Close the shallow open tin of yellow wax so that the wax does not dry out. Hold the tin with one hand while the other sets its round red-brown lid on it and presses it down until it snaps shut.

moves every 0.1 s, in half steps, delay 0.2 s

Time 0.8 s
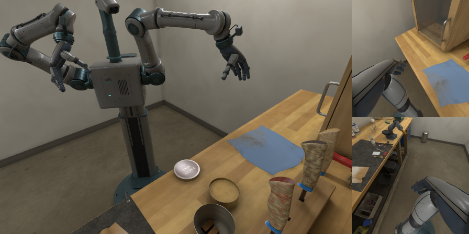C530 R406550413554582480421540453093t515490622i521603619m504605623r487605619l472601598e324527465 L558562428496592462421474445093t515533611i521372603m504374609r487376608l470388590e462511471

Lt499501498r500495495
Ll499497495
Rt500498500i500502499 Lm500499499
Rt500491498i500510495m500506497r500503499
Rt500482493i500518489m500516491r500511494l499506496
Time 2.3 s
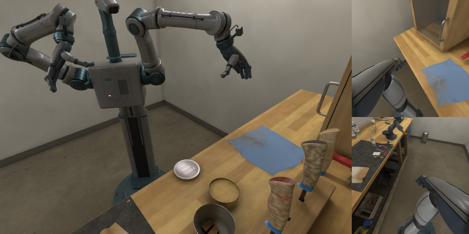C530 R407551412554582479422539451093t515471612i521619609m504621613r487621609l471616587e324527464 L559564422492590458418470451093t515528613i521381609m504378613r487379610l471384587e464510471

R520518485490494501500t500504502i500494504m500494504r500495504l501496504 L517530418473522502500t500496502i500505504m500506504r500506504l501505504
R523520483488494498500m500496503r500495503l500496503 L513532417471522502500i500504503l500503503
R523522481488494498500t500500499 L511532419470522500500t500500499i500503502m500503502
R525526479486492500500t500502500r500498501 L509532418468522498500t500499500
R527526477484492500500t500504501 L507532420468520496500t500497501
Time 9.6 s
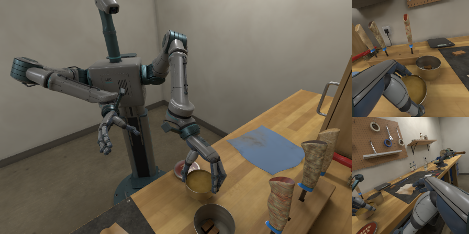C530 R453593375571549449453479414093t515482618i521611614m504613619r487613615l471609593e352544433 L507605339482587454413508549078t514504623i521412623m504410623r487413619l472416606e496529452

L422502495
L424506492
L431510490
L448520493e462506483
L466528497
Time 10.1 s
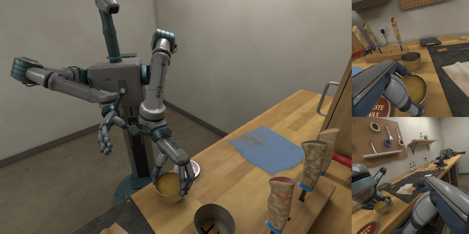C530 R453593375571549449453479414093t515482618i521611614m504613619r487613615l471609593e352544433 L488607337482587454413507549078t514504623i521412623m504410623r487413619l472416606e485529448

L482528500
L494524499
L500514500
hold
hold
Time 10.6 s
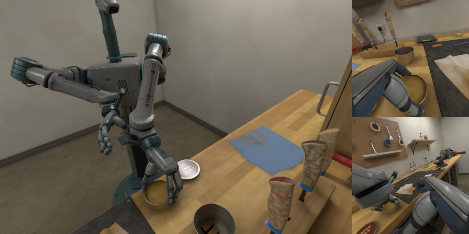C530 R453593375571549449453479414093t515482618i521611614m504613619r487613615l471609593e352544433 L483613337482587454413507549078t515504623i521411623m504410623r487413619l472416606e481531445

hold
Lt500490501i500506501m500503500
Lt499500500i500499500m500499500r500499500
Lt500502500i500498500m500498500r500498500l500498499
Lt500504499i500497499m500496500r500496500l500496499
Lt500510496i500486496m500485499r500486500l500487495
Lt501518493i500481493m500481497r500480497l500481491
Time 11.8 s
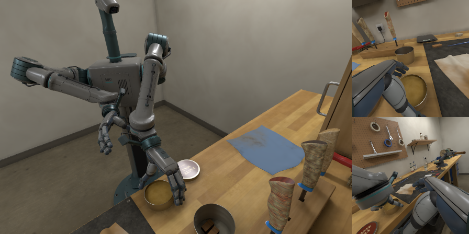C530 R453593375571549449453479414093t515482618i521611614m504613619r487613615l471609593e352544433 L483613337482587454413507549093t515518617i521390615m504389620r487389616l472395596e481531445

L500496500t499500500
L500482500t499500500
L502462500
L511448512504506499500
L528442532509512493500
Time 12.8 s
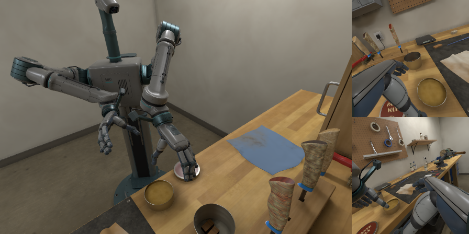C530 R453593375571549449453479414093t515482618i521611614m504613619r487613615l471609593e352544433 L496600353483595473426506567093t515516618i521390615m504389620r487388616l472393595e497522460

L544502550517520492500
L533502539513516494500
L524502528509510495500
L516500516507506495500
L507500507
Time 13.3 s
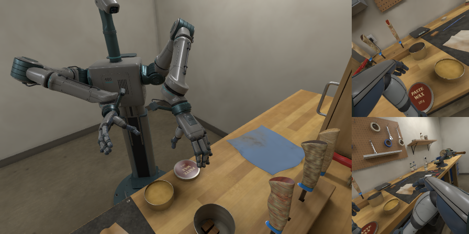C530 R453593375571549449453479414093t515482618i521611614m504613619r487613615l471609593e352544433 L506601364486598487437501577093t515516618i521390615m504389620r487388616l472393595e508522470

L502500502
hold
hold
L491514495e489500488
L483530490e483502477
L481542489e483506474
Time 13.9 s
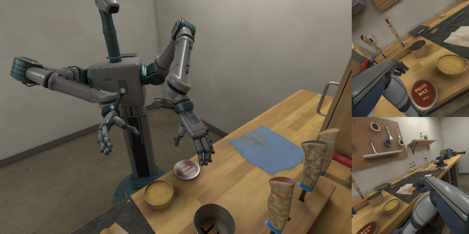C530 R453593375571549449453479414093t515482618i521611614m504613619r487613615l471609593e352544433 L507601365487598488438501578093t515516618i521390615m504389620r487388616l472393595e508522470

L485544490e487508474
L491538495e491508481
L498526500e493506489
L500514502e497502494
L500506500e500500498
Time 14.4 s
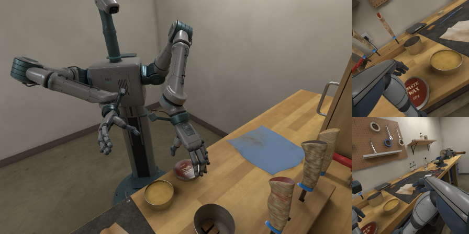C530 R453593375571549449453479414093t515482618i521611614m504613619r487613615l471609593e352544433 L503612363487599489438501578093t515516618i521390615m504389620r487388616l472393595e505524464

Le500500498
hold
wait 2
L500502500
L499506496
L499508496
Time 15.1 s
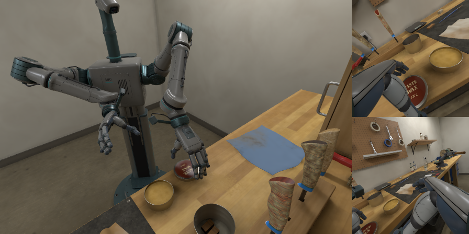C530 R453593375571549449453479414093t515482618i521611614m504613619r487613615l471609593e352544433 L503613363487598488438501578093t515516618i521390615m504389620r487388616l472393595e505524464

L498508498
L500506500
L500508500
L500508500
L500510500
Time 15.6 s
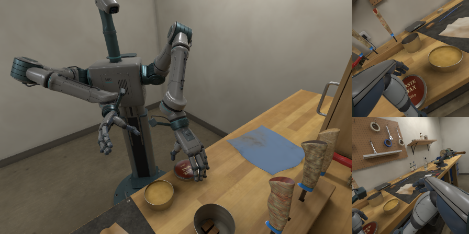C530 R453593375571549449453479414093t515482618i521611614m504613619r487613615l471609593e352544433 L503615362487599488438501578093t515516618i521390615m504389620r487388616l472393595e504525462

L500510500
L500510500
L500508500
L500508500
L502512500m501500499
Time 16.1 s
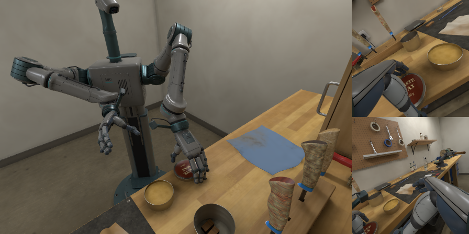C530 R453593375571549449453479414093t515482618i521611614m504613619r487613615l471609593e352544433 L503617362487599488438501578093t515516618i521390615m504388620r487388616l472393595e504525461

L500500500
Lm500501500
L500500498
hold
hold
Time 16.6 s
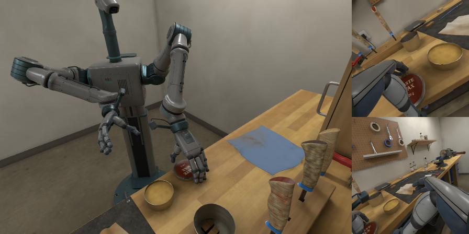C530 R453593375571549449453479414093t515482618i521611614m504613619r487613615l471609593e352544433 L503617362487599488438501578093t515516618i521390615m504389619r487388616l472393595e504525461

hold
L502500500
L502498500
hold
hold
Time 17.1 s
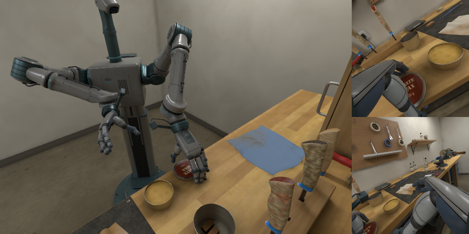C530 R453593375571549449453479414093t515482618i521611614m504613619r487613615l471609593e352544433 L503617362487598488438501578093t515516618i521390615m504389619r487388616l472393595e504525461

hold
Lt500488504i500510505m500511504r500515503l500513507
hold
Li500511505m500510503r500511502l500510506
Li500509503m500510501r500507500l500502501
Lt500498500i500504501m500507500
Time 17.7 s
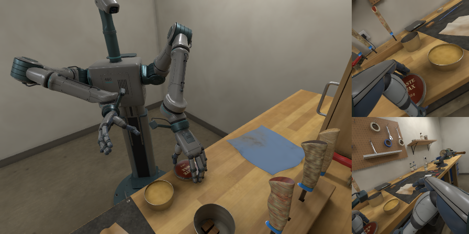C530 R453593375571549449453479414093t515482618i521611614m504613619r487613615l471609593e352544433 L503617362487598488438502578093t515506622i521400620m504396622r487402619l472405602e504525461

Li499500500m500506501l500501501
Lt500508499i500499500m500507501
Lt500494501i500503501m500503501r500502500l500503501
Lt500485502i500508502m500506501r501502501l500501500
Lt501474501i500512502m500508501r501503501
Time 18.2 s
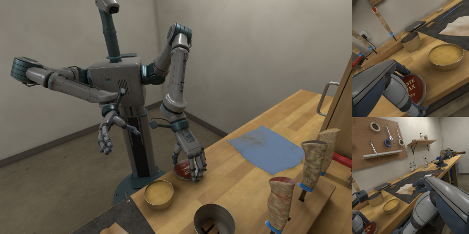C530 R453593375571549449453479414093t515482618i521611614m504613619r487613615l471609593e352544433 L503616362488598488438502578091t515508622i521403621m504400623r487406619l472407603e504525461

Lt501477501m500509501r501505501l500501500
Li499512502l500501501
hold
hold
Lt500479500
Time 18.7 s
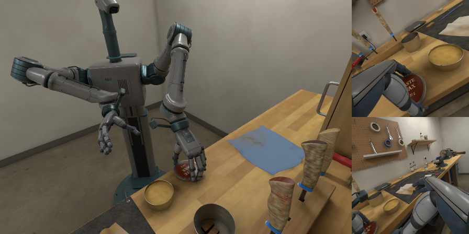C530 R453593375571549449453479414093t515482618i521611614m504613619r487613615l471609593e352544433 L503616362488598488438502578084t516502623i522405622m504402623r487406619l472408603e504525461

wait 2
L498486502
L498462500
L495438489
R502500498 L489426474t499478500m500507500l500501500
R510504483 L480444451500498500500i500501500m500510500r501507501
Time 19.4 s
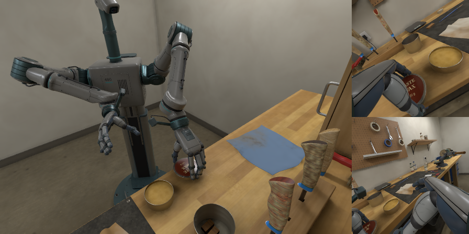C530 R453593375571549449453479414093t515482618i521611614m504613619r487613615l471609593e352544433 L503611362487599488438501578080t516501623i521412623m504402623r487405619l472408603e505524464

R523510463 L472470427500496500500
R538518443 L467490417502496500500
R548520432 L469500419500496500500t497480500m501511500
R552520428 L473500430498496500500
R552520428 L478498442
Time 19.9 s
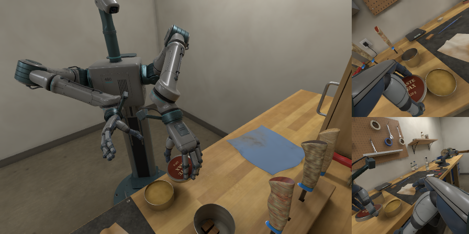C530 R459595366571549450453479414093t515482618i521611614m504613619r487613615l471609593e361549429 L496600345487599489436500577078t516500623i521413623m504401623r487405619l472409603e498531451

R552522430 L482498457498498500500
R551522434 L488500470
R550522444 L494500483
R544520460 L499500494
R534514474
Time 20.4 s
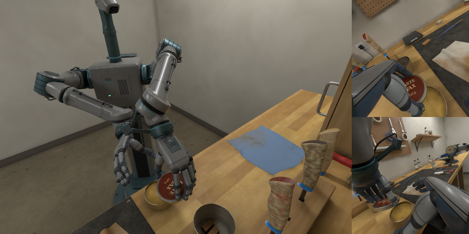C530 R474601347571549450454479414093t515482618i521611614m504613619r487613615l471609593e378561426 L491600332488599488434501575078t516500623i521413623m504401623r487404619l472409603e492538443

R523510483
R512506489 Lt496480499
R505504495
hold
hold
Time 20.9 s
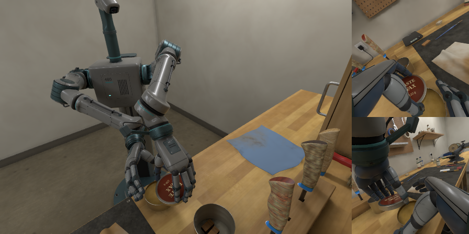C530 R481605341571549450454479414093t515482618i521611614m504613619r487613615l471609593e385566427 L491600332488598488434501575078t514500622i521413623m504401623r487404619l472409603e492538443

Lt499482500i499499500m500510500r502507501
Lt499484500i499498500
Lt499486501i500498500m500509500
R503502496
R503502492 Lt499484500i500499500m500510500
R503506492 Lt499481500i500501500
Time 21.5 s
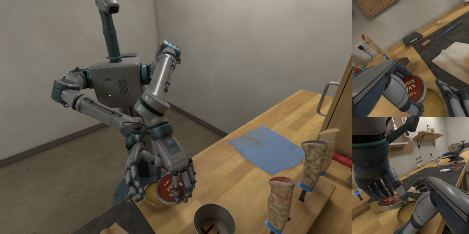C530 R481605340571549449453479414093t515482618i521611614m504613619r487613615l471609593e386567427 L491600332488598488434501575080t514501623i521412623m504401623r487404619l472409603e492538443

R501510496 Lt499480500m500511500
R498512500 Lt499478499i499503500m500513500l500501501
R500512500
R500512500
R500510500 Lt499482500i500501500m501510500r501505501
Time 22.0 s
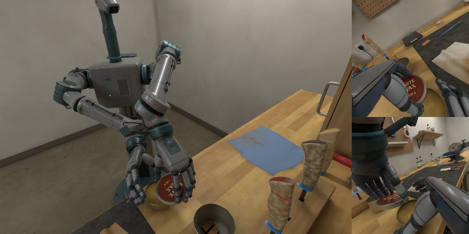C530 R481607340571549449453479414093t515482618i521611614m504613619r487613615l471609593e387569427 L491600332488598488434501575079t514500622i521412623m504401623r487404619l472410604e492538443

R500510500 Lt499485500i500499500m501509500r501503500
R500512500 Lt499488500i500498500m500508500r501502500
R500512500 Lt499490500i500497499m500508500
R500512500 Lt499492500m500508500r501507501
R500512500 Li500498500m500509501
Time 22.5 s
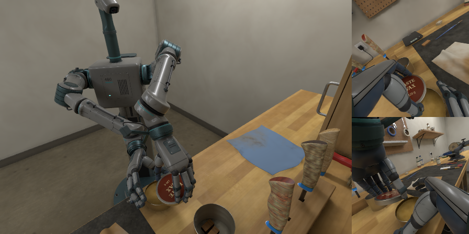C530 R481610340571549449453479414093t515482618i521611614m504613619r487613615l471609593e387570427 L491600332488598488434501575080t514500622i521411623m504400623r487403619l472410604e492538443

R500510500 Lt499493500i500498500m500507500r501503501
R500510500 Lt499496500i500498500m500506500
R500510500e496514499 Lt499494501m500507501r501505501
R500510500e498512500 Lt499490500i500501500m500509500e492496499
R500508500 Lt499483501i500506501m500511501r501506501
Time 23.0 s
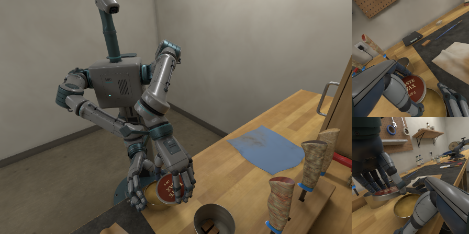C530 R481614340571549449453479414093t515482618i521611614m504613619r487613615l471609593e388573427 L491600332487598488434501575082t515502622i521408622m504401623r487404620l472410604e492538443

R500508500 L498498500500498500500t500477500i499508501m500511500r501506501
R500510500 Lt500479500i499506501
R500510500 Lm500512500l500501500
R500510500 Lt499481500i500501500
R500500500 Li501500500
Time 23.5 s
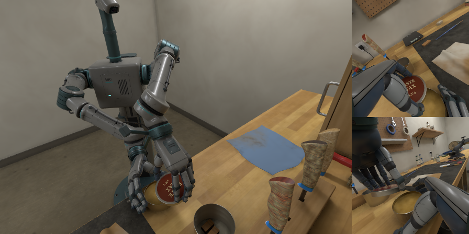C530 R481616340571549449453479414093t517482618i521611614m504613619r487613615l471609593e388574427 L491600332488598488433501575078t515500622i521413623m504401623r487404620l472411604e490538442

Rt497500500 Lt498482500
Rt497500500
Li499500500m501512500
hold
hold
R500500500
R500498500t497499499
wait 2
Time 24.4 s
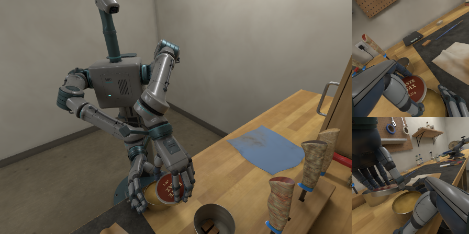C530 R481615340571549450453479414093t516483618i521611614m504613619r487613615l471609593e388574427 L491600332488598488433501575079t515501622i521413623m505401623r487404620l472411604e490538442

hold
Rt500511504i500489505m500487504r500489505l501486509 Lt497483500i500499500
hold
Ri500490505m500489503r500489503l501488507
Rt500505502i500493503m500490501r500489501l500491504 Lr501506501
Ri500494502m500489500r500488500l499496502
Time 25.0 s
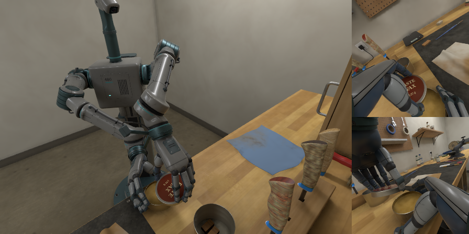C530 R481615340571549449453479414093t514491621i521602619m504602622r488604619l473597601e388574427 L491600332488598488433501575079t515501622i521412623m505401623r487404620l472411604e490538442

Rt500504500i500494501m500494500r500494500l499496502
Rt500506500i500492502m500502500r500496500
Rt500508500i500497501r500497500
Rt500502500i500490501m500496500r500491500l499493503
Rt501508501i499487501m500493500
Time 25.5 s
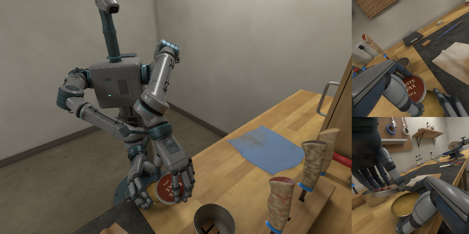C530 R481615340571549449454478414082t515497622i521592622m504595623r488592620l473592603e388574427 L491600332488598488433501575079t515501622i521412623m505401623r487404620l472411604e490538442

Rt501516501i499485501m500491500r500499500
Rt501520501i499492500r500499500
Rt501521500m500493500
Ri500492500
Rt500519500
Rm501492500
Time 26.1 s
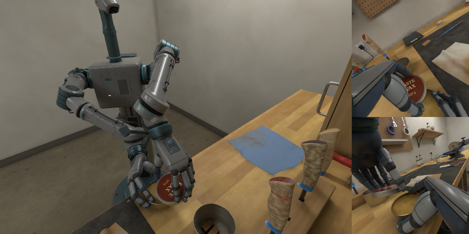C530 R481615340571549449454478414075t515500623i521586623m503594623r487588620l474587605e388573427 L491600332488598488433501575079t515501622i521412623m505401623r487404620l472411604e490538442

hold
Ri500508499m500508499
hold
Rt499516500i501507499m500508499r501495500l497498501
Rt498510500i502503499m501508498r501490500
Rt498508500i502503499m501508498l497499501
Ri501504499m500508498
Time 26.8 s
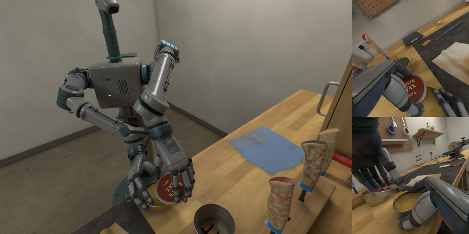C530 R481615340571549449454478414077t516506623i523592622m504604621r487593619l474587605e388573427 L491600332488598488433501575079t515501622i521412623m505401623r487404620l472411604e490538442

Ri500506499m500508498l497500500 Lt499483500m500513500r502505501
Ri500506498m500508497r502491501
Rt498510500m500508497l497500500
hold
hold
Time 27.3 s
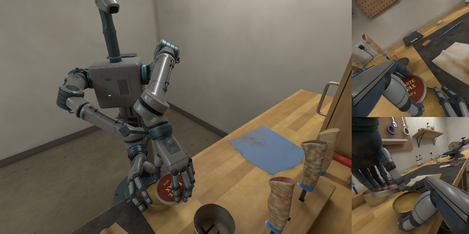C530 R481615340571549449454478414088t516504623i524600620m504616618r487592619l474588605e388574427 L491600332488598488433501575079t515501622i521412623m505401623r487404620l472411604e490538442

hold
Ri498508497m500507497
Ri499508497m501508496
Ri501507497m501507496
Ri502507497m500507496
Ri501507497m500507496
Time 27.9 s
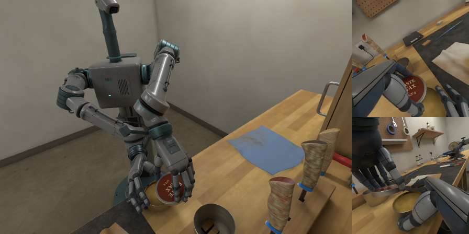C530 R481615340571549449454478414093t515504623i523608616m505627613r487592619l474588605e388574427 L491600332488598488433501575079t515501622i521412623m505401623r487404620l472411604e490538442

Ri501507496m500507495 Lr501504500
Ri501507496m500507495
Ri501507496
Lt500482500r501506501
hold
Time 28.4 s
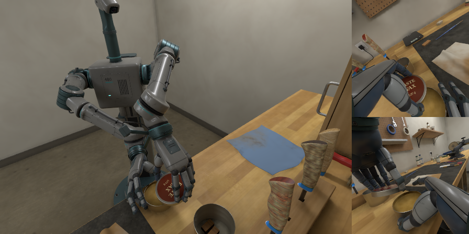C530 R481615340571549449454478414093t515505623i525618611m504637607r487592619l474588605e388574427 L491600332488598488433501575079t515501622i521412623m505401623r487403619l472411604e490538442

hold
L495504507497504508500
L492508515492508517500
L489508519489510523500t498483500r501505501
L485512518489512523500
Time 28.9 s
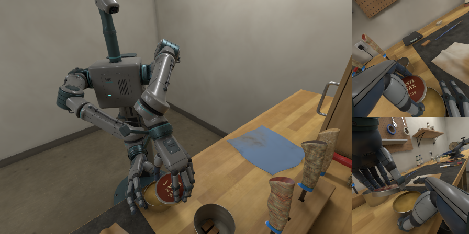C530 R481615340571549449454478414093t515504623i525622610m504638606r487592619l474588605e388574427 L490601333483598486435500576079t516500622i521412623m504401623r487404620l472411604e494536445

L478516513491510519500
L475520509494506515500
L476516501497504508500
L480510495
L488506496
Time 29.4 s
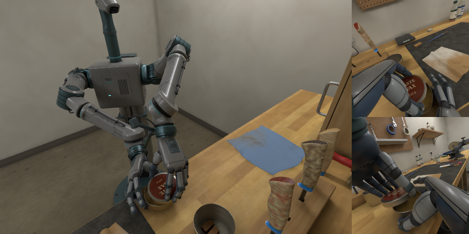C530 R481615340571549449454478414093t515504623i525622610m504638606r487592619l474588604e388574427 L484604337466592480442496581079t516500622i521412623m504401623r487404620l472411604e502536449

L494504497
hold
hold
L500500500
Lt497484500m500512501r501504500
